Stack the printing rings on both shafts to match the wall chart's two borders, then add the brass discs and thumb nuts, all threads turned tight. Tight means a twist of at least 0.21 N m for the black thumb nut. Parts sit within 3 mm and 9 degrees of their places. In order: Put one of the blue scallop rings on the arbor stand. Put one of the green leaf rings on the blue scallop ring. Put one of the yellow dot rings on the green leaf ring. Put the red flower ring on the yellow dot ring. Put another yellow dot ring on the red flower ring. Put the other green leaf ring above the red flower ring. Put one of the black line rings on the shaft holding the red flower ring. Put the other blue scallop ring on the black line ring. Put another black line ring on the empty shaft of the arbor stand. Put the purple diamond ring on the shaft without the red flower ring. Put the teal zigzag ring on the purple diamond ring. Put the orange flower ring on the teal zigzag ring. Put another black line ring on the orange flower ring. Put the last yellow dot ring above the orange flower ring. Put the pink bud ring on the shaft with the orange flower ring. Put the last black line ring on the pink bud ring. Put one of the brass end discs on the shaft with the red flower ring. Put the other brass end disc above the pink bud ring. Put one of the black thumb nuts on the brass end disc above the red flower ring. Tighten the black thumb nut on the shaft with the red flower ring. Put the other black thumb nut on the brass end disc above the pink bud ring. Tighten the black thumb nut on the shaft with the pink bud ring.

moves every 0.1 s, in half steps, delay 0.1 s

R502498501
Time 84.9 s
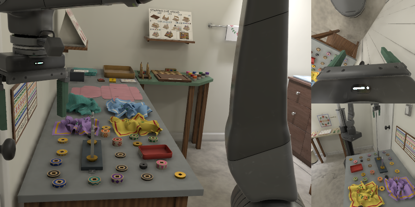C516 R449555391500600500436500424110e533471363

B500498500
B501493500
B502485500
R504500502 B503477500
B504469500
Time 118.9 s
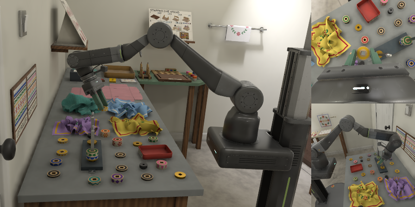C516 R451605578549586488476500403043e507521567

R502454403500552500500
R502470396497552499500
R501482394497550499500
R499494393497550499500
R499502393497550499500
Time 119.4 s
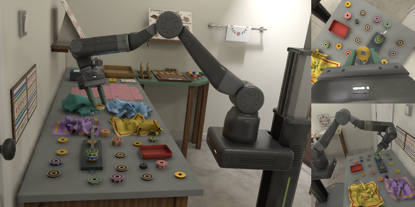C516 R451596551538586466433501425043e514511561

R500506397495548497500
R500506403496544499500
R500512422498534501500
R501516445498522501500
R501516472
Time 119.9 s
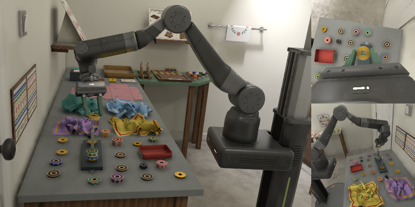C516 R451599525524585452410500456043e519505553

R502512493
R502506499500500500500
hold
hold
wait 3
R501498504
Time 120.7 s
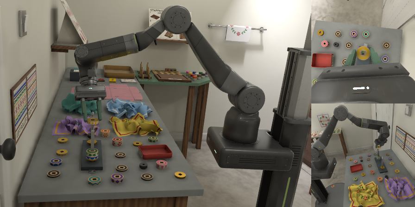C516 R451601523523584451409500458043e519505551

hold
hold
hold
R503512501
R503528503
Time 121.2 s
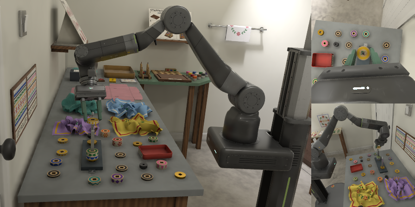C516 R451601523523584451409500458043e519505551

R503534501
R503534501
R503534501
R502536499
R500550500
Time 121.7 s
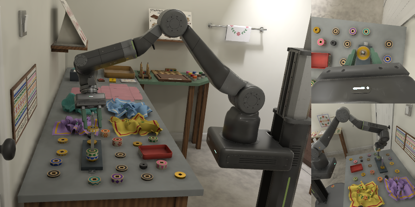C516 R451610524523584451409500458043e516509551

R501564502
R501566502
R500560500
R502544499
R502526499
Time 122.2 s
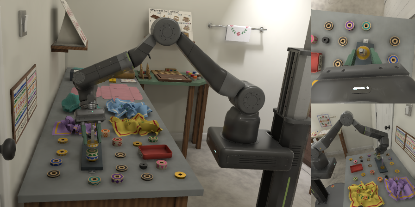C516 R451626524523584451409500458043e510517550

hold
R503500501
hold
R500498500
R500498500
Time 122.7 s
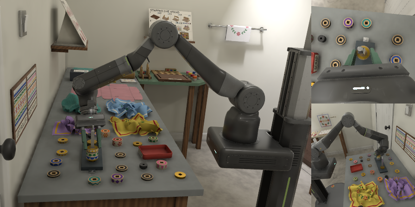C516 R451630524523584451409500458043e509519550

R502498499500500500519
hold
hold
hold
hold
hold
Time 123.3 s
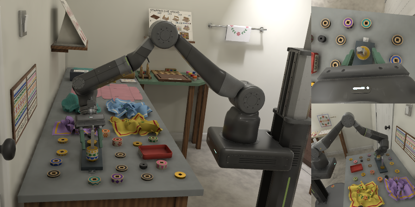C516 R451630524523584451409500458062e509519550

hold
hold
R495482512
R490462526
R486440540
R486430549
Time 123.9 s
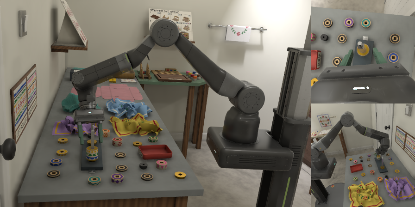C516 R449625527523584451409500458062e510518551

R496428560
R512436570
R530446574
R544456576
R549464579500498500500
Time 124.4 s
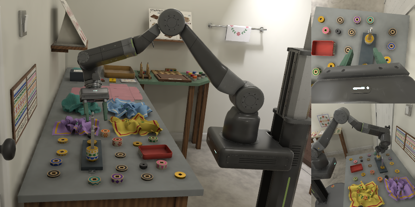C516 R452608545522584451409500459062e516508561

R549476579
R548502577
R544530570499498498500
R534562554
R524582536500498500500
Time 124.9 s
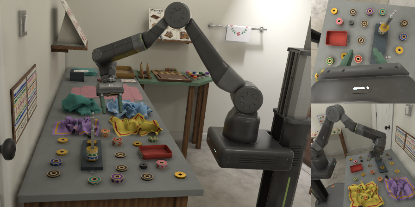C516 R464608566523584451410500457062e522502572

R519590527
R518586524
R515570520
R511550515
R507530508
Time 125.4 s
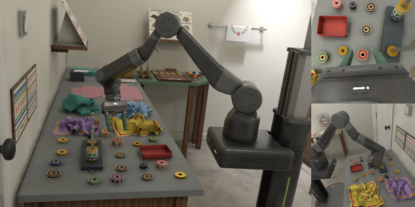C516 R468631573524584451410500457062e514512578

R503516501
R502504499
hold
R502498499
hold
hold
hold
R501498497
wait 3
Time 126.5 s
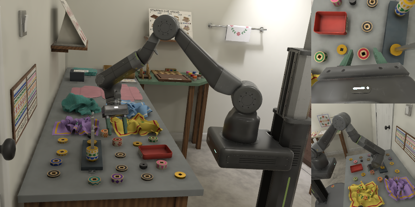C516 R469634573524584451410500457062e512514578

R502516499
R501532497
R501540497
R502540499
R504532499
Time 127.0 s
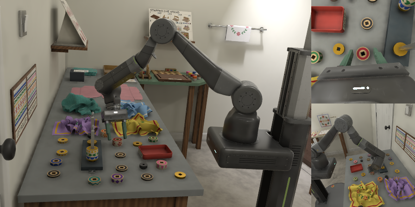C516 R469641573524584451410500457062e510518579

R502520499
R502510499
hold
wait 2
R502498499500500500471
hold
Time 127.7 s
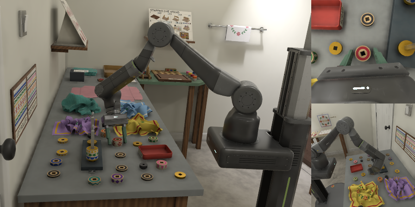C516 R469645573524584451410500457062e508522579

hold
hold
hold
hold
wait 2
R502476499
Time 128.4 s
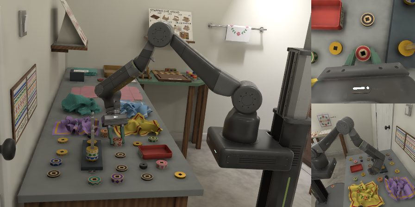C516 R469645573524584451410500457043e508522579

R501450497
R499426490500502500500
R493414479500504500500
R486416458500512500500
R480424437500520500500
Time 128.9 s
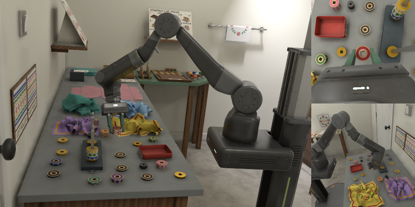C516 R467629570522584450409500459043e514512577

R474430426500524500500
R473432425498524501500
R475434424498522501500
R474434426500522500500
R473438423500522500500
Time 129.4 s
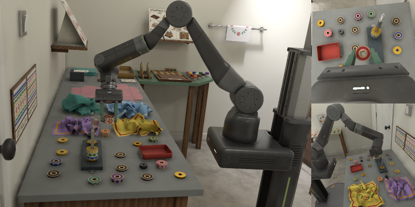C516 R460610550511584447402500480043e523500567

R472444421498522501500
R470458415498524501500
R470474415500524500500
R477492430500518500500
R484506451499512503500
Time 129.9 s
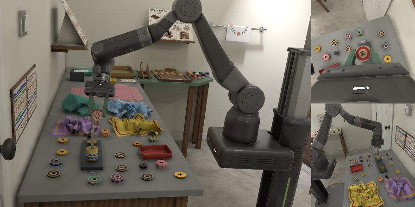C516 R452599528500584446400501501043e529495557

R492512475499506503500
R499510492
R503506501
hold
R501498502
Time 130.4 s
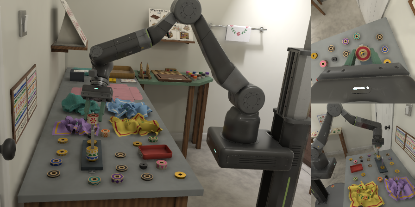C516 R450602523497584445400500505043e528496553

hold
R503500501
R504512501
R504526501
R503532501
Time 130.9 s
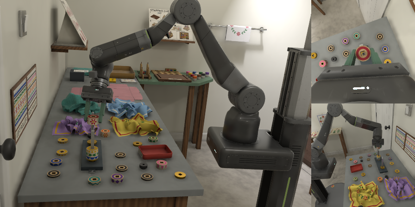C516 R450603523497584445400500505043e527497553

R501532502
R502530499
R502534499
R503544501
R503554501
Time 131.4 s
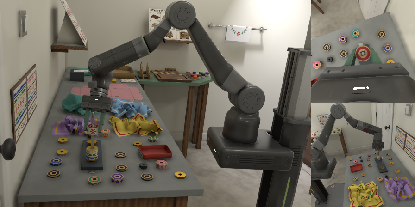C516 R450613523497584445400500505043e523501553

R503558501
R502554499
R502540499
R503524501
R501510502
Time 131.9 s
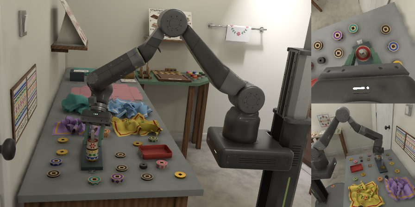C516 R450627523497584445400500505043e516508552

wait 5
R503498501
hold
hold
R503498501500500500519
hold
hold
hold
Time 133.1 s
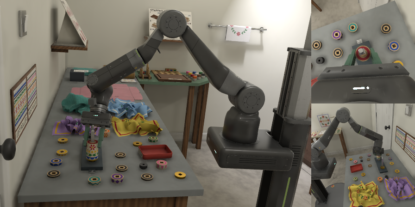C516 R450628523497584445400500505048e516509552

hold
hold
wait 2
R502478514
R502456531
R500436546
